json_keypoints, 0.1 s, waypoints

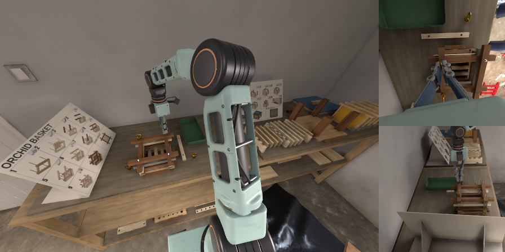R 541 137 170, 0 0 -100, -97 -25 0, 5. Base. Camera 3 116 630, 75 -17 -64, -22 -98 0
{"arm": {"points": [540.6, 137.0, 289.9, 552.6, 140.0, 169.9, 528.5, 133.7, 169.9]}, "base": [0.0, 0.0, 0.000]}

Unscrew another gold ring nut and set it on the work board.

{"arm": {"points": [540.2, 136.9, 290.2, 547.7, 143.9, 170.2, 532.9, 130.5, 170.2]}, "base": [0.0, -0.1, 0.000]}
